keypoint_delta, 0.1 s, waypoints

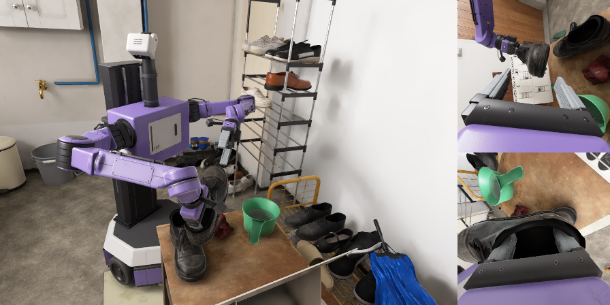R -39 546 672, 24 87 43, -23 49 -84, 75. L 7 445 913, -19 45 -87, 9 89 44, 90. Base. Camera 1277, 3 43 90, 100 -6 0

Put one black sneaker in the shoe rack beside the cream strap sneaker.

R498500499507489517497509487 L482534464500501503499502501 B500500499
